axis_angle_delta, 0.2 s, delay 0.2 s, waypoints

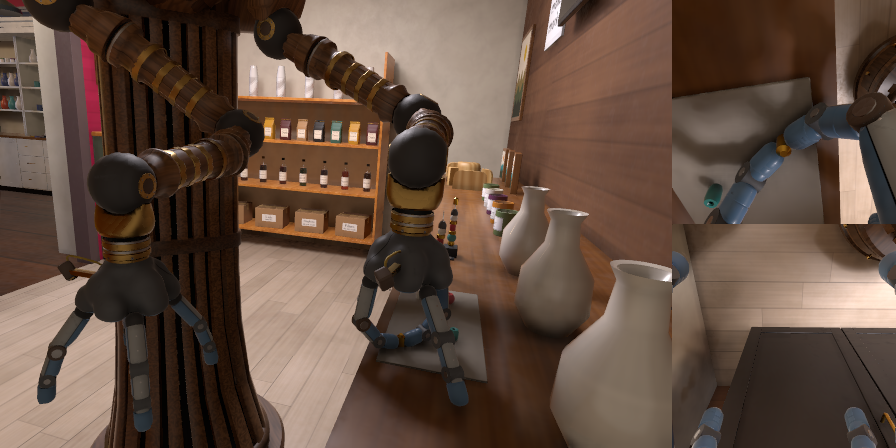R 572 -165 901, 0 0 -100, 0 100 0, 195, tips 0 -110 179, 109 0 179, 0 109 179, -109 0 179. L 750 186 953, 0 0 -100, -17 -99 0, 8, tips 0 14 161, 143 0 160, 0 -14 161, -143 0 160. Base. Camera 1189 -190 1273, -84 49 -23, 49 87 5

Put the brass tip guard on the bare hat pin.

right position: 0.0 0.0 0.0; index: 0.0 0.0 0.0
left position: -0.2 0.2 2.6; gripper: 0.0; thumb: 0.0 -0.3 -0.1; index: -1.3 0.0 0.9; middle: 0.0 0.4 -0.3; ring: 1.3 0.0 0.9
base: 0.0 0.0 0.0
